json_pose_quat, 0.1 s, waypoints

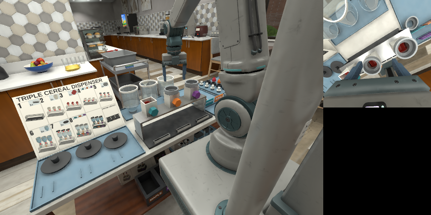R 470 -39 253, 1 1 -100, -36 -93 -1, 87. Base. Camera -144 337 502, 78 -37 -50, -46 -88 -7
{"arm": {"position": [0.470, -0.039, 0.253], "rotation": [0.005, -0.983, 0.183, -0.002], "gripper": 0.087}, "base": [0.000, 0.000, 0.000]}

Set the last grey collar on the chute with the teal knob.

{"arm": {"position": [0.511, -0.134, 0.251], "rotation": [0.001, -0.984, 0.178, -0.002]}, "base": [0.000, 0.000, -0.001]}
